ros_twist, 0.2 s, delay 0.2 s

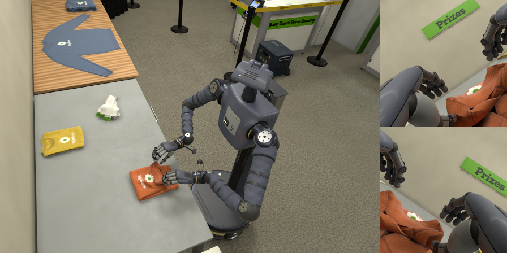R 509 -62 875, 77 22 -60, 59 13 80, 43, tips 15 18 124, 21 76 125, 4 76 125, -13 76 121, -28 78 109. L 512 79 875, 76 -24 -60, -58 16 -80, 41, tips 15 -19 125, 21 -75 126, 4 -75 126, -12 -76 122, -28 -78 109. Base. Camera 807 787 2026, -35 -63 -69, -91 42 8

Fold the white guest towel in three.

right_twist: {linear: {x: -0.011, y: -0.003, z: 0.012}, angular: {x: 0.00, y: 0.33, z: 0.00}}
right_gripper: {position: 0.056}
right_thumb: {thumb_x: -0.002, thumb_y: -0.013, thumb_z: 0.000}
right_index: {index_x: 0.000, index_y: 0.013, index_z: 0.000}
right_middle: {middle_x: 0.000, middle_y: 0.013, middle_z: 0.000}
right_ring: {ring_x: 0.000, ring_y: 0.013, ring_z: 0.000}
right_little: {little_x: 0.004, little_y: 0.012, little_z: -0.002}
left_twist: {linear: {x: -0.008, y: 0.000, z: 0.012}, angular: {x: 0.02, y: 0.30, z: 0.01}}
left_gripper: {position: 0.056}
left_thumb: {thumb_x: 0.005, thumb_y: 0.013, thumb_z: 0.000}
left_index: {index_x: 0.000, index_y: -0.016, index_z: 0.000}
left_middle: {middle_x: 0.000, middle_y: -0.015, middle_z: 0.000}
left_ring: {ring_x: 0.000, ring_y: -0.015, ring_z: 0.000}
left_little: {little_x: 0.005, little_y: -0.010, little_z: 0.000}
cmd_vel: {linear: {x: 0.000, y: 0.000}, angular: {z: 0.00}}
